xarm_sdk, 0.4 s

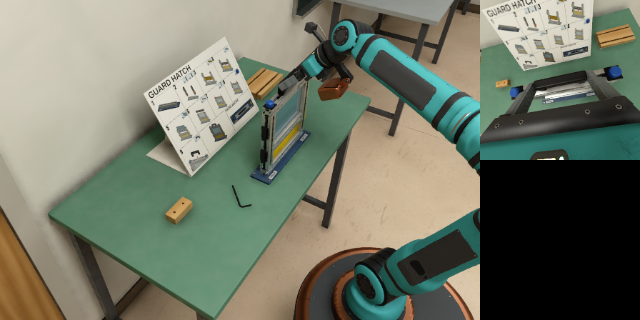R 498 -138 306, 68 3 -73, 4 -100 0, 99. Camera 17 824 977, 41 -60 -68, -82 -57 0
arm.set_servo_cartesian([498.1, -138.1, 306.2, -179.9, -43.1, 1.9])
arm.set_gripper_position(766)

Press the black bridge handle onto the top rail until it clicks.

arm.set_servo_cartesian([498.3, -138.1, 303.9, -179.6, -42.6, 1.8])
arm.set_gripper_position(689)
